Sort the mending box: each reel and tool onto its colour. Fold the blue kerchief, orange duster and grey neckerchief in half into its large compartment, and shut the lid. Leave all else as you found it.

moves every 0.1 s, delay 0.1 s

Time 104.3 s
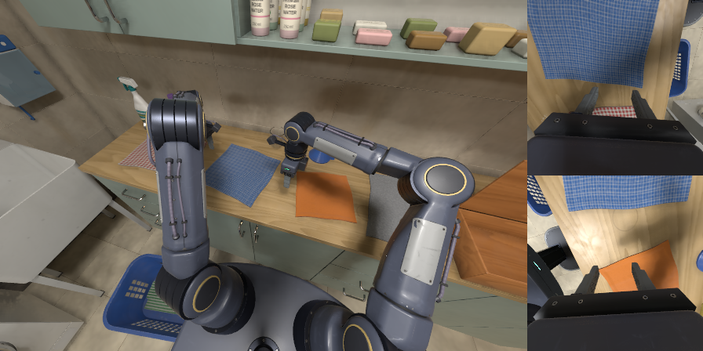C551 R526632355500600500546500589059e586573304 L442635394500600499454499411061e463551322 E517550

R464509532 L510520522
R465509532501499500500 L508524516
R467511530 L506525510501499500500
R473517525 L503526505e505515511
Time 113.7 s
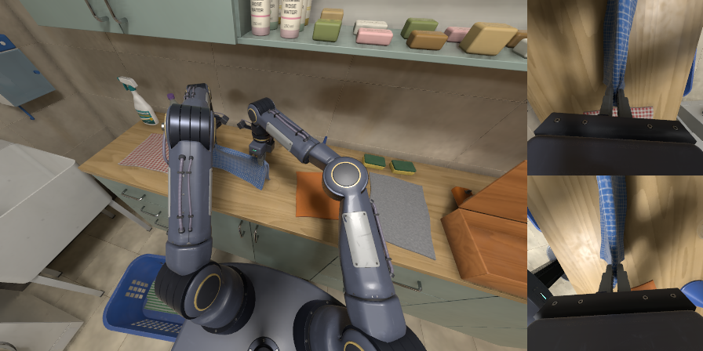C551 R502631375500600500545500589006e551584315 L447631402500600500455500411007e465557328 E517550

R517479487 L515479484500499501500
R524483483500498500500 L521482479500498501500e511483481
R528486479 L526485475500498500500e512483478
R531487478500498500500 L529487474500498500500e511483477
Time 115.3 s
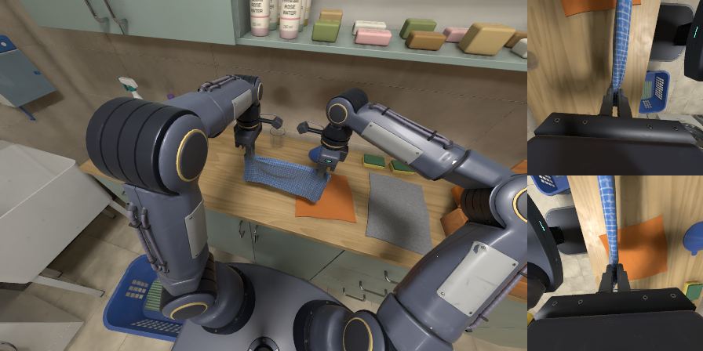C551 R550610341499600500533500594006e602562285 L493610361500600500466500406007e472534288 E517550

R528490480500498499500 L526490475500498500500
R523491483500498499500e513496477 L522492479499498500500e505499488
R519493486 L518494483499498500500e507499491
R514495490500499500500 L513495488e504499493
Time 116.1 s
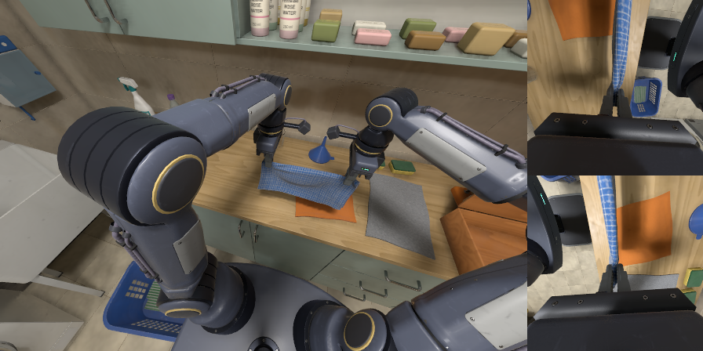C551 R565605330500600500530500595006e611557268 L507605349499600500470500405007e473532279 E517550

hold
hold
hold
R499499500
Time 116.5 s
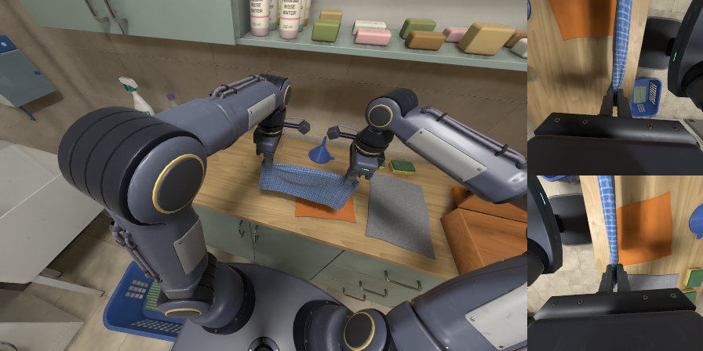C551 R565605330500600500530500595006e611557267 L507605349500600500470500405007e473532279 E517550

hold
L498499499
R499499499
hold
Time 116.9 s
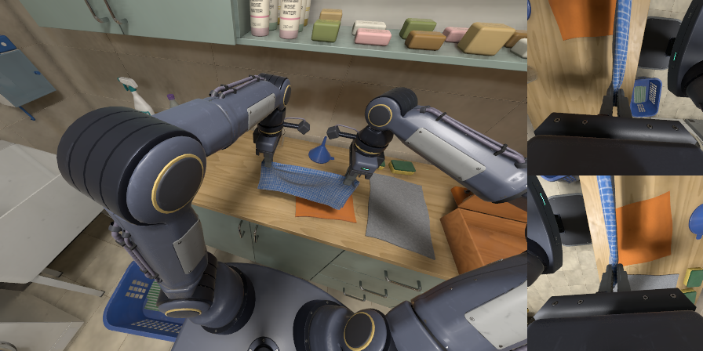C551 R565605330500600500530500595006e611557268 L507605349500600500470500405007e473532279 E517550

hold
hold
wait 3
E494501
E475503
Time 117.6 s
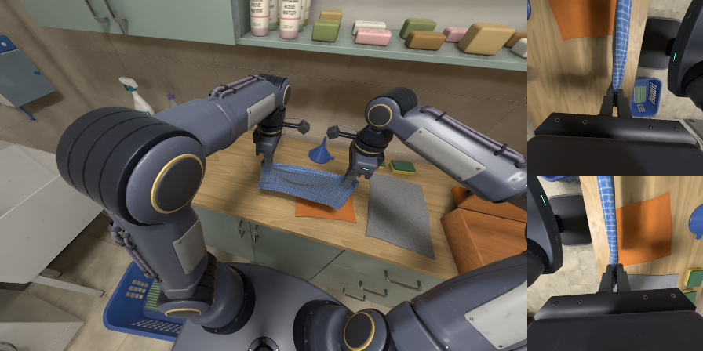C551 R565605331500600500530500595006e611557268 L507605349500600500470500405007e473532279 E517550

E450507
E434509
E439508
hold
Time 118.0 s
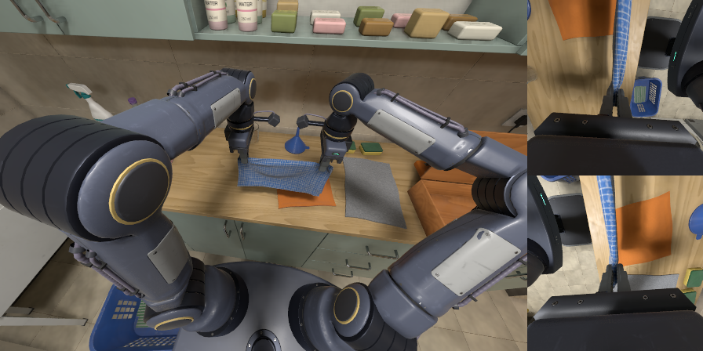C552 R544605341500600500511500599006e601557289 L484605347500600500489500401007e464532273 E506552

hold
hold
hold
hold
hold
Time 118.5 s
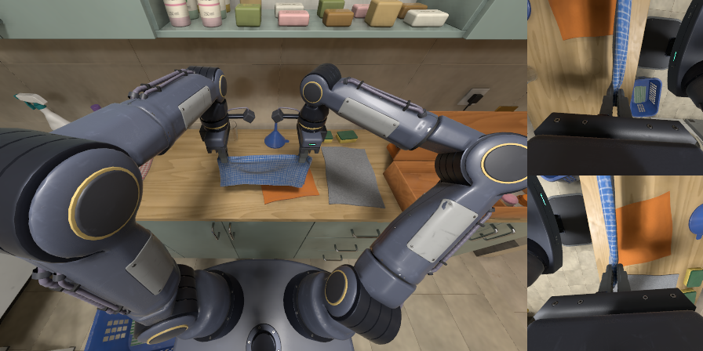C553 R533604345500600500501500600006e595557299 L472604345500600500499500400007e460531269 E500553

hold
B500499500
B500496500
B500490500
B500483500
B500476500
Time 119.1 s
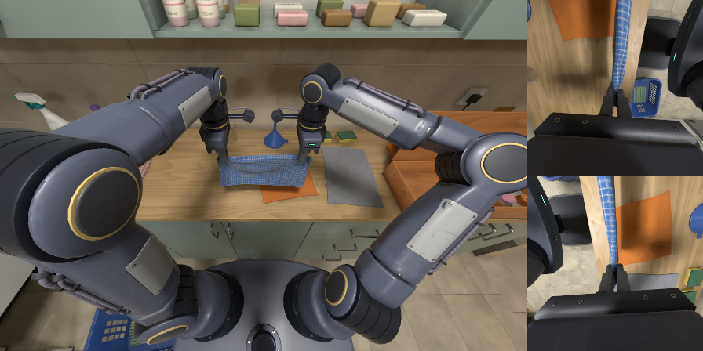C553 R533604345500600500501500600006e596557299 L472604345500600500499500400007e461531269 E500553

B500470500
B500464500
B500459500
B500454500
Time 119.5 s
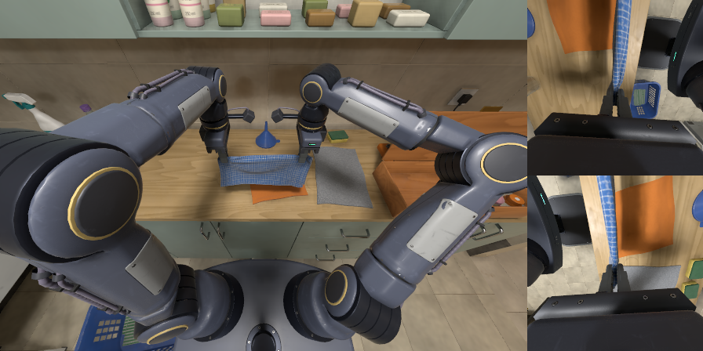C553 R533604345500600500501500600006e596557299 L472604345500600500499500400007e461531269 E500553

B499449501
B499445501
B500441500
B500438500
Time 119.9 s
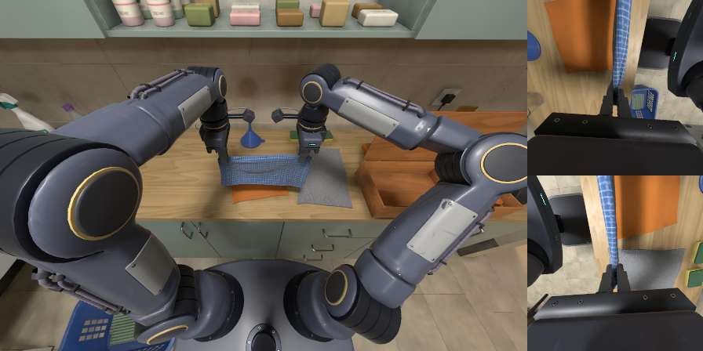C553 R533604345500600500501500600006e595557299 L472604345500600500499500400007e461531269 E500553

B499432500
B499429500
B500428501
B500428500
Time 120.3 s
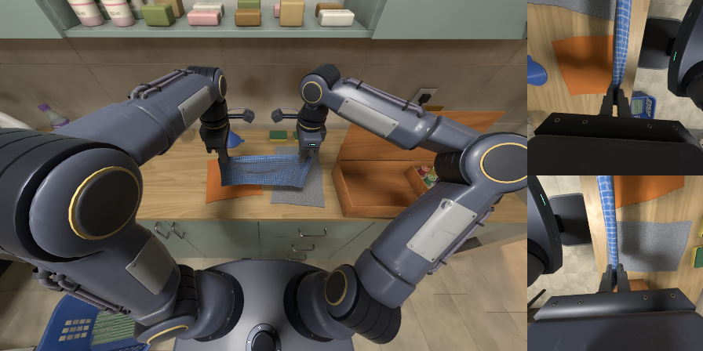C553 R533604345500600500501500600006e595557299 L472604345500600500499500400007e461531269 E500553

B499428500
B499425500
B500425500
B500428500
